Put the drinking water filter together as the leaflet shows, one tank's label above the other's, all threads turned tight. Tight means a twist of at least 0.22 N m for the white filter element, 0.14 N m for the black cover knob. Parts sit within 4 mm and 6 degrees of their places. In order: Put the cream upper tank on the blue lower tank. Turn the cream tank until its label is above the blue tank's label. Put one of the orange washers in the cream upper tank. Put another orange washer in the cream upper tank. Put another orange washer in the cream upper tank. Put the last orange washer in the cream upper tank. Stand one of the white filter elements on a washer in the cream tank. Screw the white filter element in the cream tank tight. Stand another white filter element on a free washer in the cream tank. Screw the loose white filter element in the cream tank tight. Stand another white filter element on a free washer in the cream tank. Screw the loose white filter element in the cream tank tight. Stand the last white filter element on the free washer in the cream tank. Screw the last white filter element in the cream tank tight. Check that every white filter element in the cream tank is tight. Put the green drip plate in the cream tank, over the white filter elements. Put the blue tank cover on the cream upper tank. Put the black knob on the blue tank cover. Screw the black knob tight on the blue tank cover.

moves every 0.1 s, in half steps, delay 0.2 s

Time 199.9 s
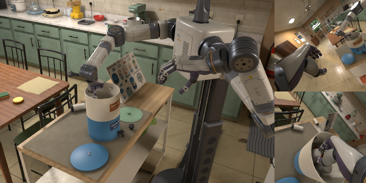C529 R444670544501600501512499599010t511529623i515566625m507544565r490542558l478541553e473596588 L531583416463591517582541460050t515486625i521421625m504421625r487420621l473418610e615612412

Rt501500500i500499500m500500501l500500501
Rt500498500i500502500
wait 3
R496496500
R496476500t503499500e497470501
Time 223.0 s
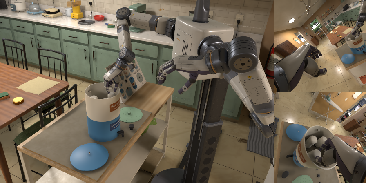C529 R468666553500600501417501445012t515528624i515566626m506544574r490540566l478539559e483581639 L530583416463591517582541461050t515486625i521421625m504421625r487420621l473418610e615612412

R495500497498456499500
R496500498500462500500
R499500497500462500500
R499500502501462498500e492458471
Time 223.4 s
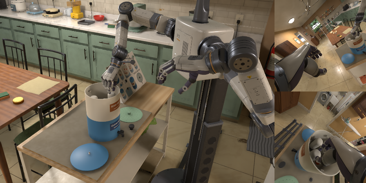C529 R468666553500600500453500412012t515528624i515566626m506544574r490540566l478539559e486570642 L530583416463591517582541460050t515486625i521421625m504421625r487420621l473418610e614612412

R499500502501464498500e494476481
R499500502500468500500e497492492
R500500500499470502500e498504499
R498500499500472500500
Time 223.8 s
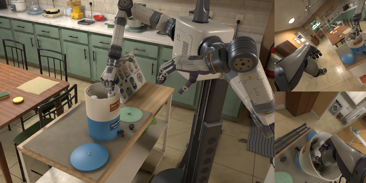C529 R468666553500600500476500403012t515528624i515566626m506544574r490540566l478539559e485565638 L530583416463591517582541460050t515486625i521421625m504421625r487420621l473418610e615612412

R501500498500470500500
R501502498500470500500
R502500501498470499500e507560526
R501500503498470499500e507556522
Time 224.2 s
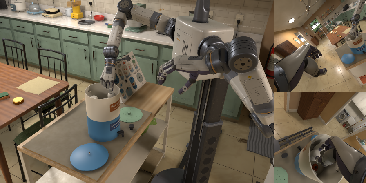C529 R468666553500600500494500400012t515528624i515566626m506544574r490540566l478539559e485569640 L530583416463591517582541460050t515486625i521421625m504421625r487420621l473418610e615612412

R499500502500458500500e502562513
R500500500502430501500e490568493
R500500500500406500500
R499500497498390499500
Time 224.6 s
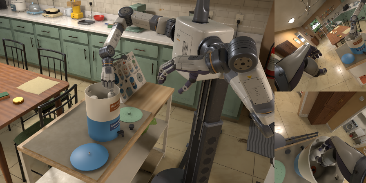C529 R468666553500600500520500402012t515528624i515566626m506544574r490540566l478539559e486580644 L530583416463591517582541460050t515486625i521421625m504421625r487420621l473418610e614612412

R499500497500382500500e454520411
R501502498500380500500
R501500498502380501500e460500396
R500502500502382501500
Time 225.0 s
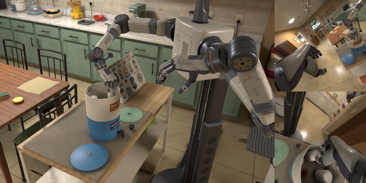C529 R468666553500600500583500444012t515528624i515566626m506544574r490540566l478539559e480589634 L530582416463591517582541460050t515486625i521421625m504421625r487420621l473418610e614612412

R500500500502380501500e473490400
R499502502502380501500e481478407
R497500501503380504500
R497498501501380503500e491472435
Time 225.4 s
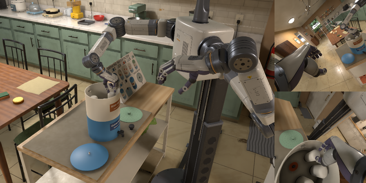C529 R468666553501600499597499524012t515528624i515566626m506544574r490540566l478539559e473590614 L530583416463591517582541460050t515486625i521421625m504421625r487420621l473418610e614612412

R499506502502392501500
R497516501504432502500
R499528502501482503500
R499522502499548502500e501516512
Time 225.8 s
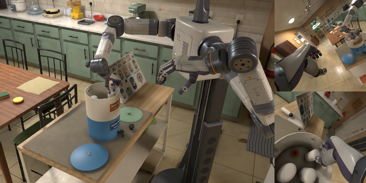C529 R468666553501600500552500585012t515528624i515566626m506544574r490540566l478539559e472585601 L530583416463591517582541460050t515486625i521421625m504421625r487420621l473418610e614612412

R497514501500594500500e503520533
R497514501500616500500e506530553
R497512501500620500500
R497512501500622500500
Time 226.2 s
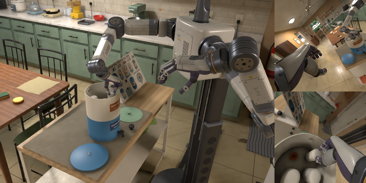C529 R468668553500600500580500561012t514527624i515566626m506544574r490540566l478539559e472588602 L531583416463591517582541460050t515486625i521421625m504421625r487420621l473418610e614612412

R498512504500622500500t502501501e523516595
R498512504500622500500e529506601
R498512504500622500500e535500602
R498512504498622499500t503501500i500499499e540496597
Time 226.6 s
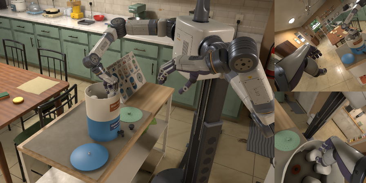C529 R468668553500600500598500482013t513527624i515566626m506544574r490540566l478539559e475592618 L531583416463591517582541460050t515486625i521421625m504421625r487420621l473418610e615612412

R498512504498618499500e544488593
R500512504498610499500t504502500e543488579
R501512503499600497500e533476558
R501512503499586497500t502506499i501496499
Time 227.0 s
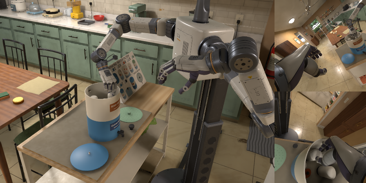C529 R468669553499600500553501415013t514527624i515567625m506544574r490540566l478539559e482590637 L531583416463591517582541460050t515486625i521421625m504421625r487420621l473418610e614612412

R501510503498572499500t502507498i501494499m500499498r500500498l501500498
R502510501498558499500m500500497r500500497
R502510501499552497500l501500497e505488507
R502510501499552497500m500500497r500500498l500501498
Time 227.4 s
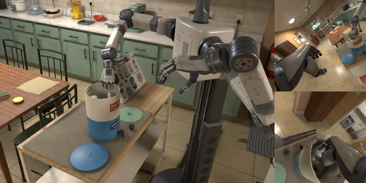C529 R468669553499600500500500400012t513528624i515567625m506544573r490540565l479539558e487584646 L531583416463591517582541460050t515486625i521421625m504421625r487420621l473418610e614612412

R504510502499556497500
R504510502499562497500
R502510501500564500500
R502510501500568500500
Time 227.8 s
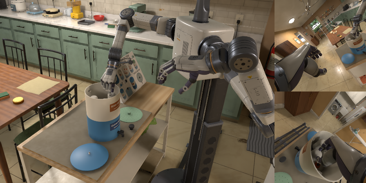C529 R468669553500600500460500409012t512528624i515566625m506544570r491540562l479540556e489585649 L531583416463591517582541460050t515486625i521421625m504421625r487420621l473418610e614612412

R502510501500586500500t505507499
R500510500498604499500e477552458
R501510498498616499500e460550430
R501510498498620499500e453550408
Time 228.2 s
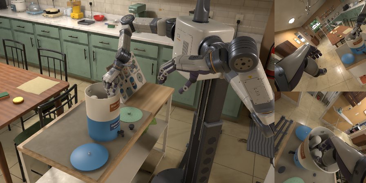C529 R468669553499600500417500445011t513529624i515567625m506544570r491540562l479540556e488595647 L531583416463591517582541460050t515486625i521421625m504421625r487420621l473418610e614612412

R501510498500620500500e457556396
R499510497501622498500e464558391
R499510497501622498500e470546392
R501510498501622498500e470514397
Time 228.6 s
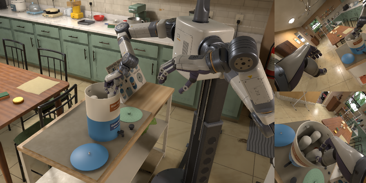C529 R468669553499600499401499514011t514528624i515566625m506544570r491540562l479540556e482603633 L531582416463591517582541460050t515486625i521421625m504421625r487420621l473418610e614612412

R499510497500622500500t504506499e470480401
R498508499502618501500e474460416
R498508499503580499500e485470451
Re495490479
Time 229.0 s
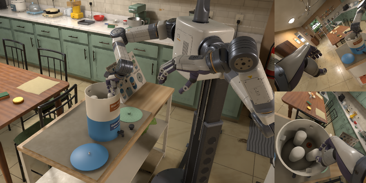C529 R468669553499600500444500583011t514529624i515567625m506544570r491540562l479540556e476606613 L531583416463591517582541460050t515486625i521421625m504421625r487420621l473418610e614612412

R497508501498508499500
hold
hold
R498494499500502500500t501503499i500496499e496480495
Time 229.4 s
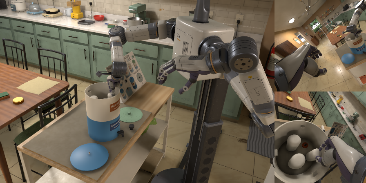C529 R468669553500600500466500594011t514529624i515567625m506544570r491540562l479540556e474602607 L531582416463591517582541460050t515486625i521421625m504421625r487420621l473418610e614612412

R498482499500494500500t500501500i500499500e492456494
R496484500500454500500t499499500i500501500e491428500
R499492502500412500500t500497501m500500505r500500504l500499504e496430525
R501498503500388500500t501503500i500497500m500500504r500500503l500499503e504444545
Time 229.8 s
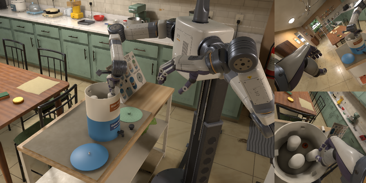C529 R468667553500600500462500592009t515530623i515565625m506543569r491540562l479540556e473598606 L530583416463591517582541460050t515486625i521421625m504421625r487420621l473418610e614612412

R504498502500382500500t501499500i500501500m500500504r499500503l500499503
R501500503500382500500t501507499i501494499m500501500r499500500l501500500e518458577
R499500502498382499500t500497500i500501500m500500501r500500501l500500501
R500500500498382499500e542484614
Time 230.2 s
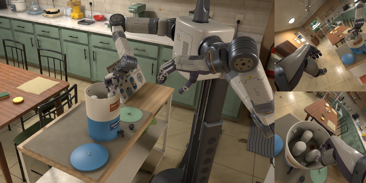C529 R468666553500600500404500529009t515530624i516565625m506543574r490540566l479539559e474584618 L531583416463591517582541460050t515486625i521421625m504421625r487420621l473418610e614612412

R501500498498382499500i499502501m500500501e554506625
R502500501500380500500
R499500502499386502500
R496498500497410501500t500500501
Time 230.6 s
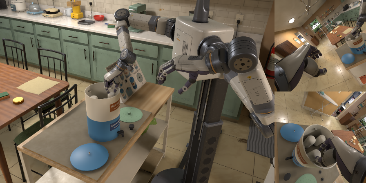C529 R468667553501600500409501458012t515528624i515566625m506543574r490540566l478539560e481582635 L530583416463591518582541460050t515486625i521421625m504421625r487420621l473418610e614612412

R496500498496438498500
R496500498498452499500e498450486
R498500499500454500500
R497500501500454500500e488440462
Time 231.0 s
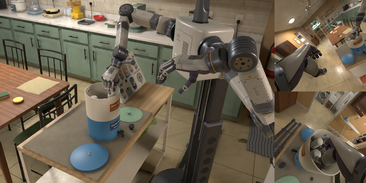C529 R468667553500600500448500415012t515527625i515566626m506543574r490540566l478539560e487576644 L530583416463591517582541460050t515486625i521421625m504421625r487420621l473418610e614612412

R499498502500460500500e492464471
R497500501500468500500e496488487
R500500500500472500500e498506499
R498500499500472500500
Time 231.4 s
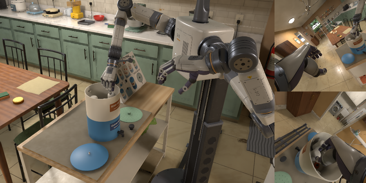C529 R468666553500600500475500403012t515528625i515566626m506543574r490540566l478539560e485565638 L530583416463591517582541460050t515486625i521421625m504421625r487420621l473418610e614612412

R500502500500470500500
R502500501500470500500
R502500501500472500500e506554523
R500500500500472500500
